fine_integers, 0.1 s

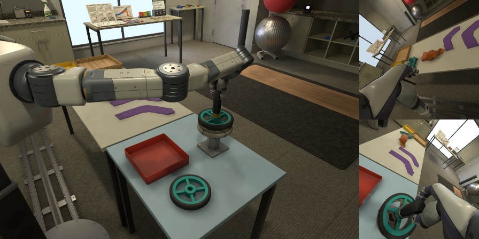R 593 -576 305, 0 -1 -100, 66 75 0, 36, tips 16 20 124, 23 72 125, 6 72 125, -10 43 56, -22 42 51. L 404 477 397, 0 0 -100, -100 0 0, 96, tips 15 12 123, 21 -106 124, 4 -106 125, -13 -107 122, -28 -104 102. Base. Camera -328 -791 765, 77 34 -54, 40 -92 0
59309,-57602,30542,11089,29349,-76,3644,1565,2021,12449,2346,7172,12518,563,7159,12519,-990,4295,5587,-2184,4176,5089,40372,47661,39717,-22200,22221,4,9600,1503,1197,12309,2112,-10564,12424,398,-10618,12530,-1257,-10691,12154,-2816,-10435,10223,0,0,0

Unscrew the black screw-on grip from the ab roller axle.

59298,-57648,30553,15700,27190,-85,4379,1574,1805,12454,2345,7590,12516,609,7682,12517,-989,4141,6163,-2135,4005,5570,40400,47687,39693,-22204,22223,1,9600,1503,1195,12310,2112,-10563,12425,398,-10616,12531,-1257,-10692,12153,-2817,-10435,10224,2,3,-3
